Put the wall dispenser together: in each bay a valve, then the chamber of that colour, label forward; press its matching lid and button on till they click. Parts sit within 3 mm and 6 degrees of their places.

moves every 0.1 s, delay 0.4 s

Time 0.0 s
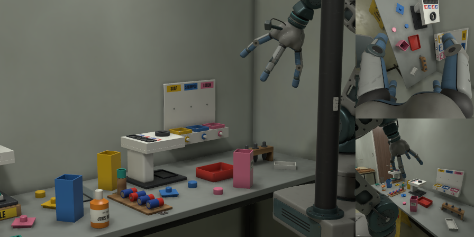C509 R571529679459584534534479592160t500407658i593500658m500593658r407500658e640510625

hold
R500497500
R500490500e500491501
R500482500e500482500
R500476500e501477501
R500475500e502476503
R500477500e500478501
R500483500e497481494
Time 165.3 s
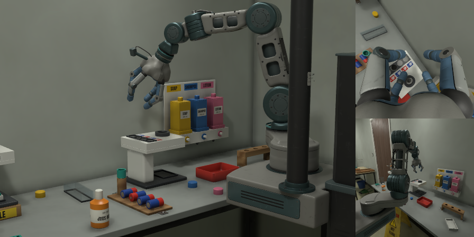C509 R463557713449583522555512583066t500457658i542500658m500542658r457500658e562491673

R456524471510472499500
R456525472510472500500
R456526473510472501500
R456527475510473502500
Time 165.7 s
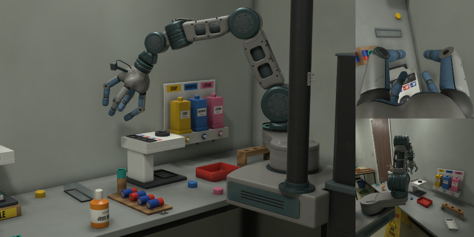C509 R445565698447584512518497598067t500457658i542500658m500543658r457500658e548495673

R456529478510473503500
R456532479511473503500e460532501
R457534481511474504500
R458535482510475504500
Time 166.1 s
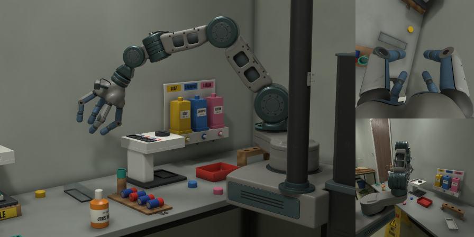C509 R426576685444583502476482596067t500457658i542500658m500543658r457500658e531502673

R461536486508479504500
R465537489506485504500
R474533493503492503500
R484526497501497502500
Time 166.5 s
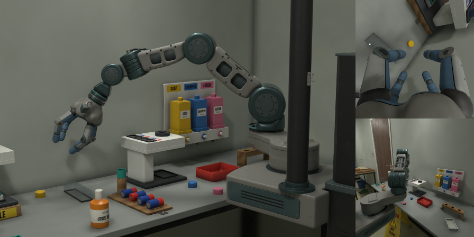C509 R407589675443582492443467575067t500457658i542500658m500543658r457500658e513515673

R492516501501499501500
R498508502
R500504501
R500501500
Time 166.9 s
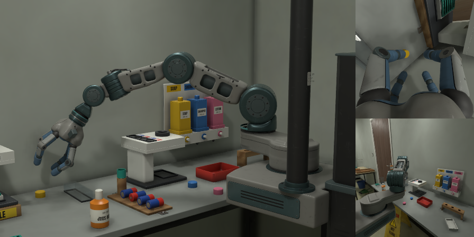C509 R393604669442580486428458556067t500457658i542500658m500543658r457500658e498529672

hold
hold
hold
R497502499
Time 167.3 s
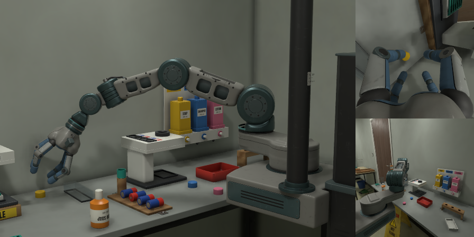C509 R391609669442580486428457555067t500457658i542500658m500543658r457500658e496533672

R493505498
R487510497
R484515498
R486519498
R490520498
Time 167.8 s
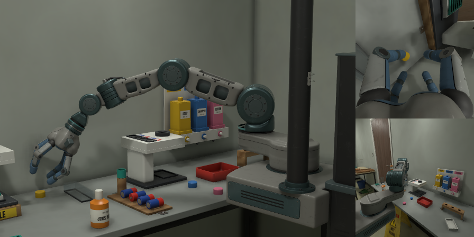C509 R390609669441580486428457555067t500457658i542500658m500543658r457500658e496533671

R496517499
R499513500t500506500i494500500m500493500r506500500
R500509501t500512500i488500500m500487500r512500500
R500505500t500512500i488500500m500487500r512500500
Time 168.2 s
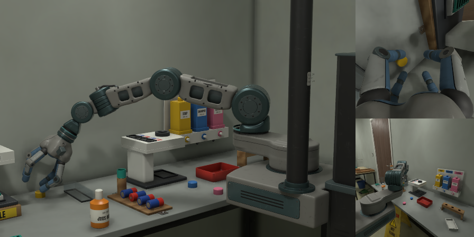C509 R384616668442580486428458555067t500457658i542500658m500543658r457500658e490540670

Rt500512500i488500500m500487500r512500500
Rt500499500i488500500m500487500r499500500
Rt500498499i488500500m500487500r499500499
Ri488500500m500487500
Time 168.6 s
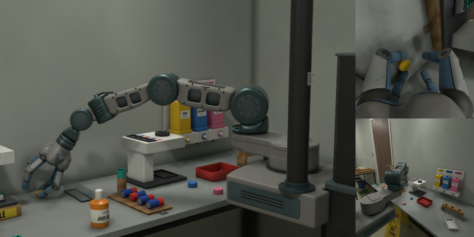C509 R383621668441580486428457555050t500465658i535500658m500534658r465500658e488544669

Ri489500500m500494500
Ri494500500m500493499
Ri494500499m500494499
Ri494500499m500494499
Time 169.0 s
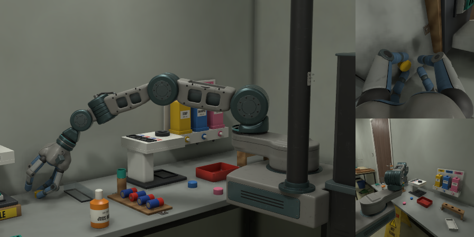C509 R383621668441580486428457555036t500466658i523500658m500521658r466500658e488544669

Rm500495500
Ri495500500m500494500
Ri497500499m500498499r501500500
Rt500507498i488500493m500488493r511500497
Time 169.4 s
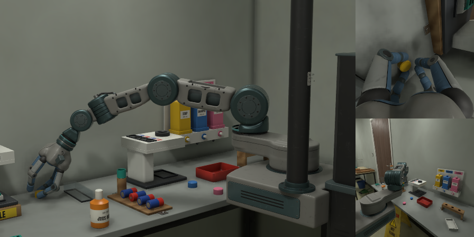C509 R383621668441580486428457555027t500466657i513500658m500512658r466500657e488544669

Rt500514495i478500486m500479486r521500492
Rt500518493i473500481m500473481r527500488
Rt500511496i481500488m500481488r518500493
Rt500506498i488500493m500488493r510500496
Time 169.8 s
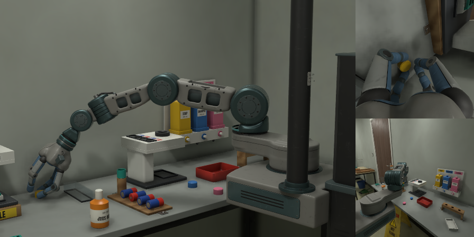C509 R383621668441580486428457555025t500466657i511500659m500510659r466500657e488544669

hold
Rt500506498m500488493
hold
hold
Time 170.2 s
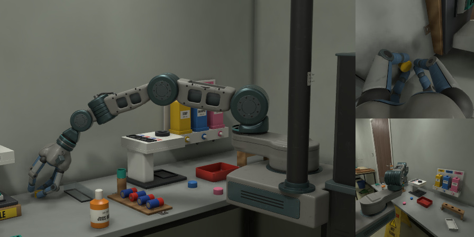C509 R383622668442580486428457555021t500469656i510500657m500508657r469500657e488544669

R500497500t500511496i481500488m500481488r518500492
R500492501t500515494i475500483m500475483r525500489
R500480501t500516493i474500482m500474482r525500488
R502467502
R513459506t500515494e518473506
R526458512e529467511
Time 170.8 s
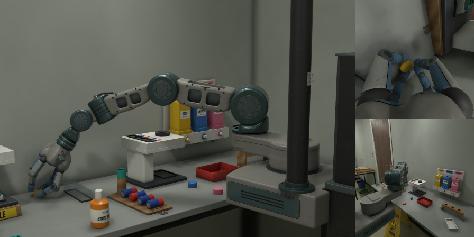C509 R383621668441580486428457555021t500468657i510500657m500509657r468500657e488544669

R536461518501500500500t500517493i472500480m500472480r528500486e536464513
R541465518503498500500t500521491i467500475m500468475r533500483e540464512
R545470518507494501500t500524488i463500469m500464469r538500478e543465510
R547474519512491501500t500527486i459500464m500460464r542500473e545468506
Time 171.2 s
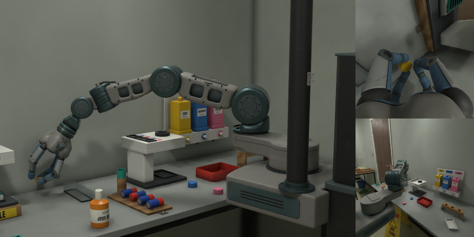C509 R385609669441580486428457555020t500469656i509500657m500508657r469500656e492536670

R548477520518488501500t500530483i456500458m500457458r546500468
R549478519522486501500t500533481i453500452m500454452r550500463
R550480520523484500500
R550482521524484499500
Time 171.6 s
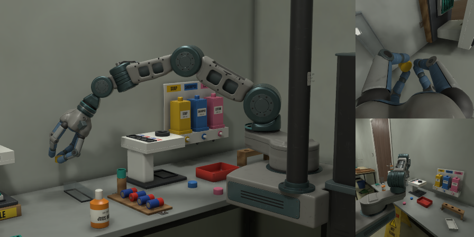C509 R399596676441580488428454552019t500470656i509500657m500508657r469500656e508521675

R550485521524484498500m500455453
R551486521525484497500
R552488522525484496500
R552490522524484496500
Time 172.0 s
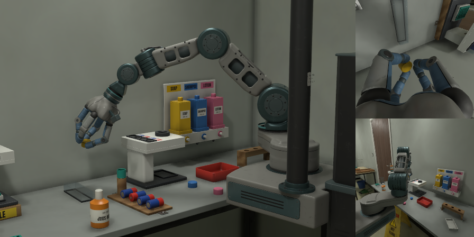C509 R420586684439580498423442525017t500471655i509500657m500507656r469500656e528508675

R552491522524485495500
R552493522524485494500
R551495522524485492500
R551498523524485491500
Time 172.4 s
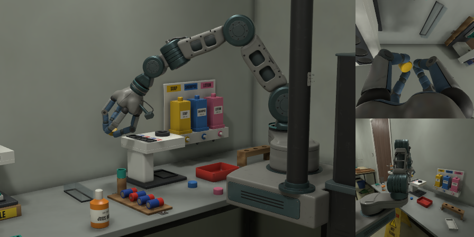C509 R441579694440579512420441485017t500471655i509500657m500507656r469500656e548499673

R551500523523486491500
R551503523523486491500
R550506524523487490500
R549509525523487488500
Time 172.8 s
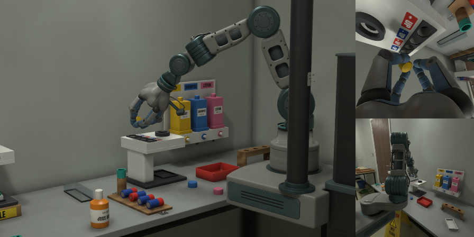C509 R465575705441576528426462445017t500471655i509500657m500507656r469500656e566493670

R547513526523487487500
R546518528522488487500
R542523529522488486500
R537528530521489486500e494507507
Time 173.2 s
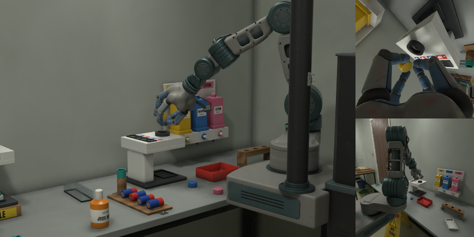C509 R484576714442572539435489425017t500471655i509500657m500507656r469500656e580491668

R530533532518491487500
R525537533515493490500
R515538532510495493500
R507536530505498496500t500531482r550501462
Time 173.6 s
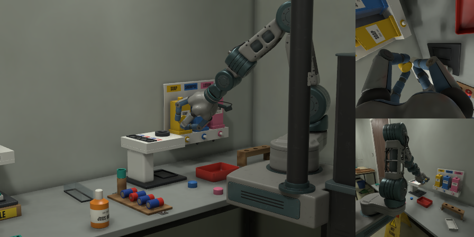C509 R504582726446566552452526417017t500471655i509500657m500507656r469500656e586491667

R502527523
R499518515
R498509508500500500500
R499504503t500527486i458500461m500459461r545501469
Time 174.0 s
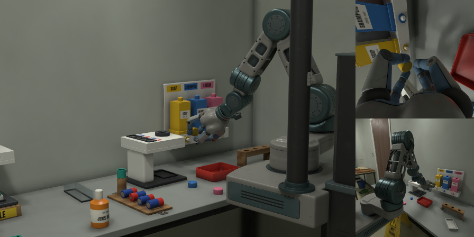C509 R516598742450561562470555422017t500471655i509500657m500507656r469500656e577497677

R499501502t500522490i463500469m500464469r539501476
Rt500516494i470500478m500471478r532501483
Rt500512496i475500483m500476483r526502487
Rr526502487
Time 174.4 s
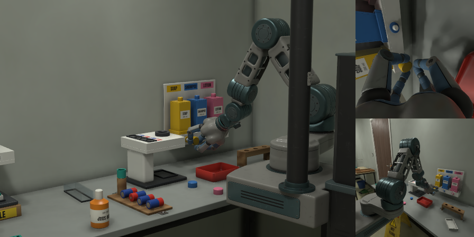C509 R517607749450560562471556422017t500471655i509500657m500507656r469500656e571503685

R500500499t500514495r526502488
Rr526502488
Rr525502488
R499500501r525502488
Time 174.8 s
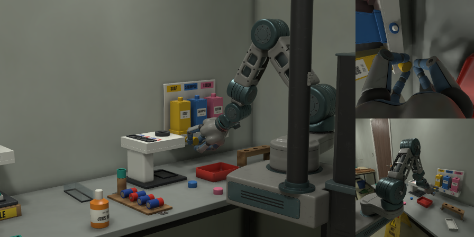C509 R517607749450560562471556422019t500469656i509500657m500507657r469500656e571503686

R498500502501500501500r525501488
R496499504502500501500r525501488
R494499506502500501500r525501488
R493499507501500501500r525501488
R493500508r525501488
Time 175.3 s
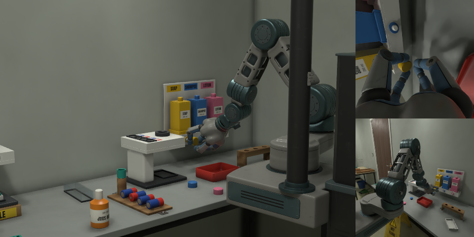C509 R517607749450560562471556422020t500469656i509500657m500508657r469500656e571503686

R494500508r525501488
R495500508r525501488
R494499507r525501488
R493499508r525501488
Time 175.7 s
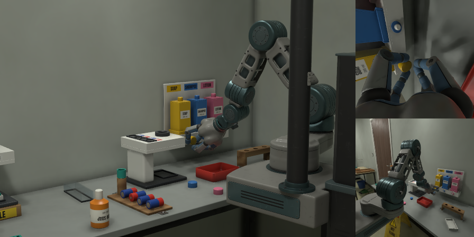C509 R514607752449558564470557424020t500469656i509500657m500508657r469500656e569504687

R493499509r525501488
R490499512501500501500t500518492i470500478m500471478r530501484
R490499513t500523489i465500472m500466473r534500481
R491498512t500526487i461500467m500462467r539500477
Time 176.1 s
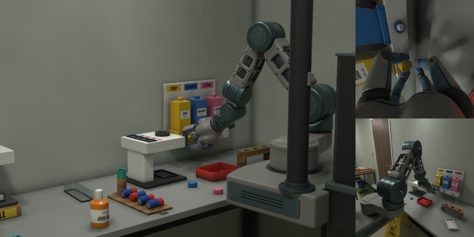C509 R512607755449558563470557424020t500469656i509500657m500508657r469500656e568505689

Rt500529484i458500461m500459461r542500473
Rt500532482i455500455m500456456r546500468
Rt500533480i453500452m500455452r548500465
Rt500533481m500455453
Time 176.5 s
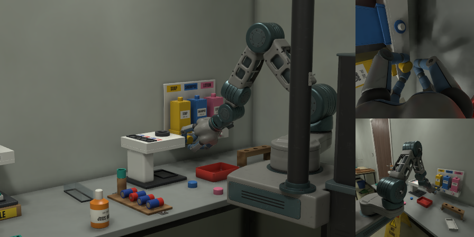C509 R511607756449558564470557424019t500469656i509500657m500507656r471500655e567506690

R496498506
R499498502t500526487i461500467m500463467r538500477
R500498500t500509496i485500491m500486491r514500494
R500498499t500499500i501500500m500501500r499500500
Rt500497500i503500500m500503500r497500500
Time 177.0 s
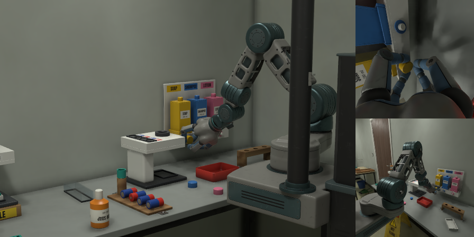C509 R511607756449558564470557424017t500470655i509500657m500507656r471500655e567506690

R500497500t500496500i504500499m500504499r496500500
R500497499t500485501i523500499m500523500r485500501
R502498497t500482502i527500500m500529501r482500501
R504498495t500481502r481500501
